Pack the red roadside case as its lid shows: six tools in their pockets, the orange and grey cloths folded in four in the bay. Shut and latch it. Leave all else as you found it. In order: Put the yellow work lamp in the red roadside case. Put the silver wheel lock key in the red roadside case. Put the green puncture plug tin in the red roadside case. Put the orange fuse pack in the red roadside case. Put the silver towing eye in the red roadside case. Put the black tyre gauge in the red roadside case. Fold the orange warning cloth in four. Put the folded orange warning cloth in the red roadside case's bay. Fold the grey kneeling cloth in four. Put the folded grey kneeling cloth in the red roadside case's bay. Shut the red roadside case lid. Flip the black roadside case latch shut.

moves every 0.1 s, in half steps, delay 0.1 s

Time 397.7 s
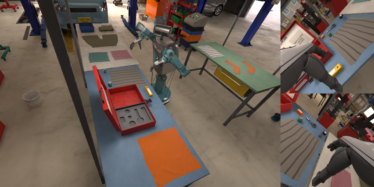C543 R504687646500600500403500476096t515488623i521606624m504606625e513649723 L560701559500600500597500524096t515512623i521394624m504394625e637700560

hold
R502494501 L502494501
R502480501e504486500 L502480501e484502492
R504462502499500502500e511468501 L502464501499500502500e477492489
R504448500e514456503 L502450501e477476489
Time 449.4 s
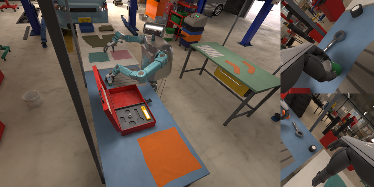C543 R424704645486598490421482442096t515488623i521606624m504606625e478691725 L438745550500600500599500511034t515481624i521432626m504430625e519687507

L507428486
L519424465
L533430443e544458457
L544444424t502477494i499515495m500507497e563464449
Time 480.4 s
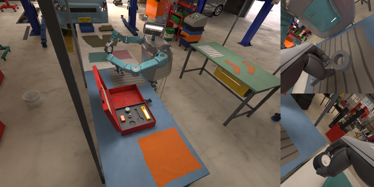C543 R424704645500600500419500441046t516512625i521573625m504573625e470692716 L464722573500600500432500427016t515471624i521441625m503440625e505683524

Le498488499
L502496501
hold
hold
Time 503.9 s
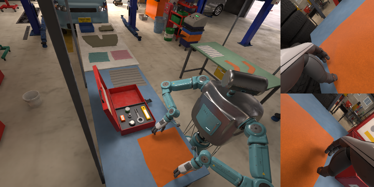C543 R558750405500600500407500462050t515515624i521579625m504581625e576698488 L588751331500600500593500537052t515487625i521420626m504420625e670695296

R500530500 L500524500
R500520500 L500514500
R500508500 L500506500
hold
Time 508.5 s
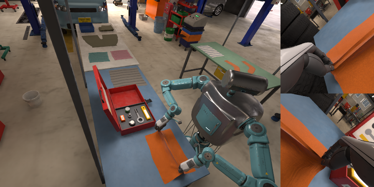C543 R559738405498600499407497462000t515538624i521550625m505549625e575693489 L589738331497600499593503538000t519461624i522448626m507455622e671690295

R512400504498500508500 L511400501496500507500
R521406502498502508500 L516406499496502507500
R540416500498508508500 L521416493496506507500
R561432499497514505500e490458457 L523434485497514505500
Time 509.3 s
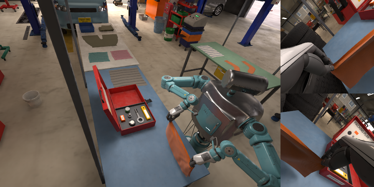C543 R576707405487599496403487477000t515538624i521550625m505549625e570673475 L594707328488599497597512523000t519461624i521448626m507455622e681677290

R597492494500530500500e540378397 L519492480502528501500
R594498490501530498500e552406394 L512498484499530502500
R588504490501532498500e558434395 L500504487499532502500
R560518492501528498500e547468423 L487518491500526500500
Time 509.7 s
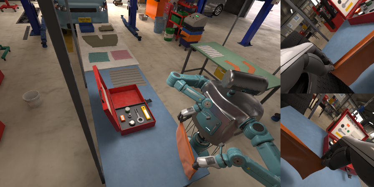C543 R596705404486599499401486498000t515538624i521550625m505549625e577649454 L597705324487599500599513501000t518461624i521449626m507455622e691674290

R511536496500516496500e514500471 L471536495499514497500
R468552502 L457552501500504496500
R446554505499500493500 L446554505500500496500
R444552506 L445552504500500496500
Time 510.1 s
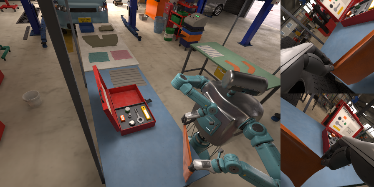C543 R601712402487599501401487511000t515538624i521550626m505549625e581647445 L592712323488599502599512489000t518461624i521449626m507455622e687677290

R441554507500500496500 L442554505498500495500e439526510
R435558506499500493500 L437556507e435524515
R430560506 L435556506497500496500
R429560508498498495500 L435558506498500495500
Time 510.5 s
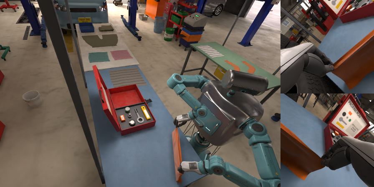C543 R589723404491600501401491511000t515538624i521550626m505549625e576653454 L580723324492600501599508489000t518461624i521449626m507455622e674683292

R432558507498498495500 L433556505500500496500
R431558508498500495500 L433556505500500496500
R431558508498500495500 L433556505498500495500
R430556506498498495500e490526533 L435556506498500495500
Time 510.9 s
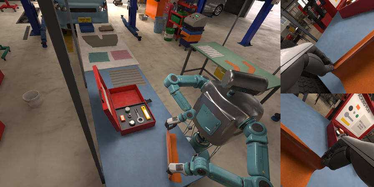C543 R575735405495600500401495511000t515538624i521550626m505549625e572660462 L566735326496600501599504489000t518461624i521449626m507455622e660689298

R432556507500498496500e493526523 L435556506
R437552507500500496500e495526520 L440550504499500497500
R445546507 L449542504
R453536506 L456532503
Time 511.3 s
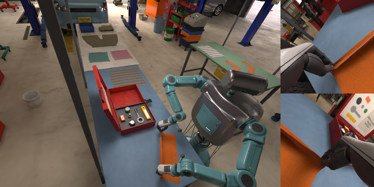C543 R562746406499600500401499511000t515538624i521550626m505549625e571665467 L553747327500600501599500489000t518461624i521449626m507455622e647694307

R459532507 L462530504
R467524504 L470522503
R483512503 L485512499
hold
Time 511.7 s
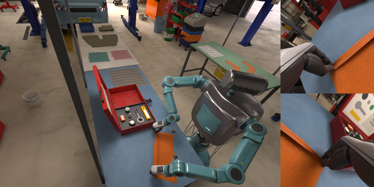C543 R553753407500600500401500511000t515538624i521550626m505549625e571670468 L545752328500600500599500489000t518461624i521448626m507455622e639696314

L501502498
hold
hold
R497500501t505535481i497475487m499490494 L498500499t502466482i497525486
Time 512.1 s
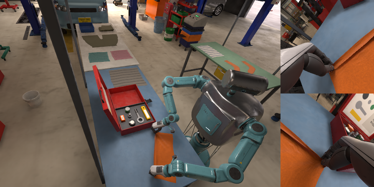C543 R553753408500600500401500511000t515538624i521550626m505549625e571670469 L544753328500600500599500489000t518461624i521448626m507455622e639696314

R496498500t502519491i499491495m499502498 L496500500t499482492i499507497m498495501
R493498501t500491500i500517502m500517501 L494498499t497509500i500486500m498476504
R493496501t500474501i500528500m501529502 L491496500t497525501i501473500m498466504
R493492501t500470501i499525499m501525501 L491494500t496532501i499474498m498469501
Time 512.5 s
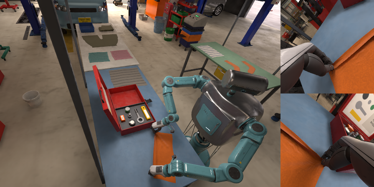C543 R552753408500600500401500511000t515540623i522553626m503553624e571670469 L544753328500600500599500489000t518459623i521444627m506449623e638696315

R491490500t500479500i499519498m500518500 L490490502t498524501i500481499m499483500
R489486499t500493500i500508499m500508500 L490486502t499509500i499493499
R491482500 L490480502t500501500m500499500
R493472501 L492472503
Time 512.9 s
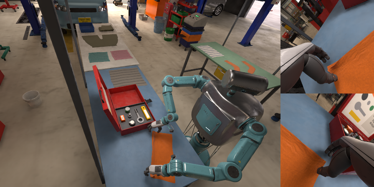C543 R550751408500600500401500511052t515513624i521580625m504580625e570669470 L542751328500600500599500489054t515489624i521419625m504419625e637695316

R493462501e500470509 L493462501
R491442496e502460505 L497454501
R492432489501498498500e503456508 L502450501
R492442485500486500500 L511450505500496500500
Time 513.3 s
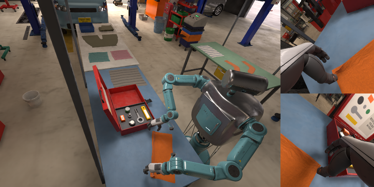C543 R548743408500600500401500511052t515513625i521581625m504580625e571663471 L540744329500600500599500489053t515487624i521419625m504420625e636691316

R490464484500474500500 L522456511500492500500e517478475
R489480481500464500500 L529466514500484500500
R488486479500462500500 L535478519500478500500
R486490478500462500500 L540488522501476498500
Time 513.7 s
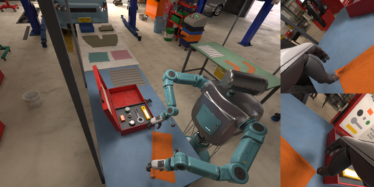C543 R546734404500600500400500495052t515513625i521581625m504580625e571658474 L544734330499600500600501495053t515487624i521419625m504420625e639687311

R485492477500462500500 L545492522501474498500
R486494475500462500500 L547494523500474500500
R486496473498462499500e500498504 L548494526500474500500
R486496473498462499500e501494503 L548496526501476498500
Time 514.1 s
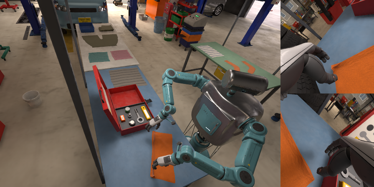C543 R544732399500600501405500468052t515513625i521581625m504580625e571658476 L553732335499600500599501513053t515487624i521419625m504420625e644688307

R489494472500462500500 L545496527501474498500
R494496471499462502500 L541496529500474500500
R498496468499462502500 L540496531500474500500
R502498465500462500500 L538498532501476498500
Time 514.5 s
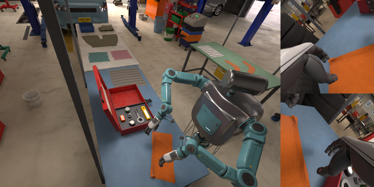C543 R541731394500600500418500443052t515513625i521581625m504580625e571657476 L563731340499600500595501532053t515487624i521419625m504420625e646689305

R504498464500462500500 L535498533501476498500e488500507
R507500468500462500500 L529498532500476500500
R506498474498462499500 L526498528500474500500
R508498475498462499500 L521498526501474498500
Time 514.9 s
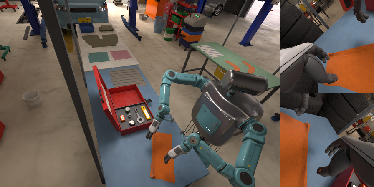C543 R542731387500600500436500423052t515513625i521581625m504580625e571659473 L570730347499600500588501548053t515487624i521419625m504420625e645690307

R510500476500462500500e501508485 L517498524501476498500
R510500476500460500500 L515500523498476499500
R510498476500460500500 L515500523498474499500
R512500475500462500500 L514500527500474500500
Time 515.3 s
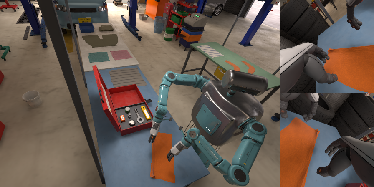C543 R544730381500600500460500408052t515513625i521581625m504580625e571661471 L574730351500600500578500563053t515487624i521419625m504420625e640691311

R515500474499462502500 L512500526501474498500e472498524
R516500472499462502500 L514502525501476498500e472486522
R516502472500460500500 L513500524500476500500e472480522
R518502473500460500500 L512500526500474500500e470480525
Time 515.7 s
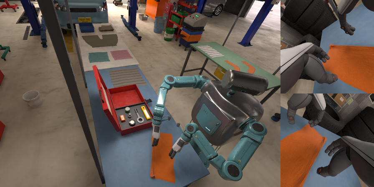C543 R546730376500600500486500401052t515513625i521581625m504580625e571668466 L577730357500600500565500576053t515487624i521419625m504420625e635691316

R519502471500462500500 L511500528500474500500e467466526
R519502471500462500500 L510502529500476500500e466456523
R519500471499464502500 L508502524500478500500e471456523
R512502481499478502500 L505500513501486498500e481472515
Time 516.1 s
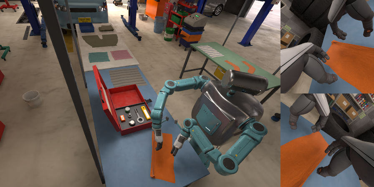C543 R550730370501600500514500401052t515513625i521581625m504580625e573674458 L580730362500600500550500587053t515487624i521419625m504420625e629685321

L502498505
R500502500502498501500
L500500500500500500500
R500500500500500500500 L500500500
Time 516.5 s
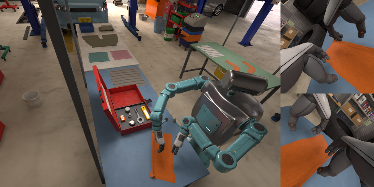C543 R551731367500600500524500403052t515513625i521581625m504580625e574675453 L581730364500600500544500590053t515487624i521419625m504420625e626681323

R499514502500502500500 L496514500500502500500e499496502
R496540505500504500500 L489540499500504500500e496490503
R494562504500506500500 L485560499500506500500e495488506
R492568503500508500500 L483568498500506500500e494500508
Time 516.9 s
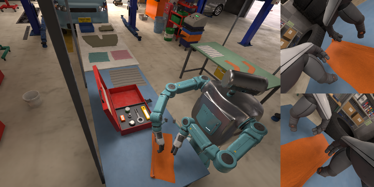C543 R551734368500600500523500403052t515513625i521581625m504580625e575677453 L580734364500600500545500589053t515487624i521419625m504420625e626680324

R494562504500506500500 L485562499499506502500
R496552503500504500500 L489554499499506502500
R496540500 L492542498
R497534501 L496536498
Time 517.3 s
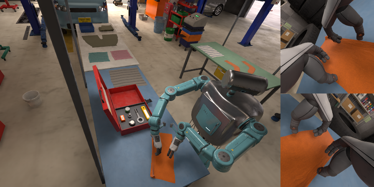C543 R550747368500600500519500402052t515513625i521581625m504580625e576684452 L576747364500600500549500587053t515487624i521419625m504420625e625683325

R500534500 L498532499
R500532500 L500532500
R500524500 L500524500
R499512502
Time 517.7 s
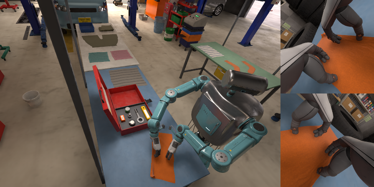C543 R550754368500600500519500402052t515513625i521581625m504580625e578688450 L576754364500600500549500587053t515487624i521419625m504420625e626687326

Lt501499500
hold
hold
R499510502t500506500i500495500m500495500 L500510500t501495500i500505500m500505500
R499512502 L500512500
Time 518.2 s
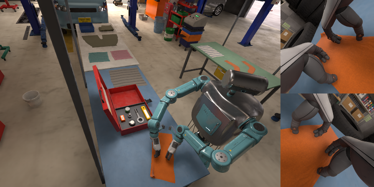C543 R550754368500600500519500402052t515513625i521581625m504580625e578689450 L576755364499600500549500587053t514487624i521419625m504419625e626687326

hold
R500514500i500495500m500495500 Li500505500m500504500
Rm500495500 Lt501495500m500504500
Ri500496500 Li500505500m500504500
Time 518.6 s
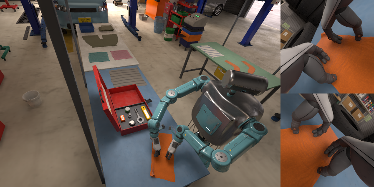C543 R550754368500600500519500402045t515515625i521574625m504575625e578689450 L576755364499600500549500587046t514486624i521424625m504425625e626687327

Rt500506499i500496500m500495500 Li500505500m500504500
Ri500496500m500495500 Lt501495500m500504500
Ri500496500 Li500505500m500504500
Rt501505500i500496500m500496500 L503514499t502495500i500505500m500504500
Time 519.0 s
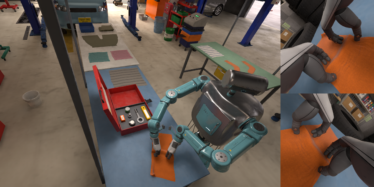C543 R550754368500600500519500402037t514518624i521570625m504570625e578689449 L576755364499600500549500587040t514484624i521427625m504429625e626687327

Ri500496500m500496500 Li500505500m500504500
Ri500495500m500496500 Lt501495501i500506500m500504501
Rt501505500m500495500 Lm500504501
Rt501506500i499495500m500495500 Lt501495500i499506499m500505500
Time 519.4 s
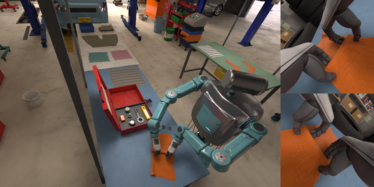C543 R550754368500600500519500402032t515519624i522567626m504566625e578689450 L575754364499600500549501587034t514481624i522431626m504434625e626687327

Ri499494500m500495500 Lt501493500i499507500m500506500
Rt500506500i499494500m500495500 Lt501493500m500506500
Rt500506500i500493500m500495500 Li500505500m500505500
Rt500506500i500492499m500495500 Lt501493500i500507500m500506500
